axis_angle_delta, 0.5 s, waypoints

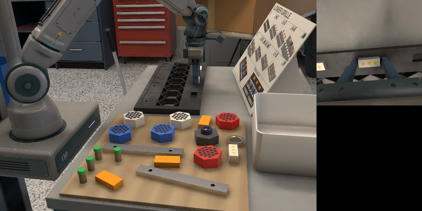R 498 359 864, 1 0 -100, 4 -100 0, 59. Camera 625 -800 1276, -21 89 -41, 98 21 -5

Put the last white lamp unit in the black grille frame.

position: 0.3 -1.2 2.3; rotation: -0.62 -0.78 0.09 0.3; gripper: 5.9
